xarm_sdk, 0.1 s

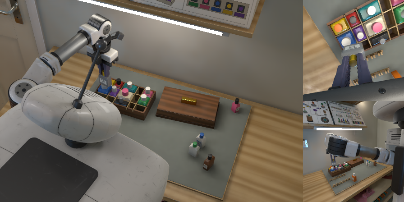R 677 313 173, 0 0 -100, -7 -100 0, 14. Base. Camera -230 -414 1303, 58 33 -75, 51 -86 1
arm.set_servo_cartesian([676.7, 313.0, 172.8, -180.0, -0.2, -3.8])
arm.set_gripper_position(109)
base.move(0.0, 0.0, 0.0)

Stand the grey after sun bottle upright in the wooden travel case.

arm.set_servo_cartesian([654.0, 323.3, 166.8, -179.9, 0.3, 7.2])
arm.set_gripper_position(2)
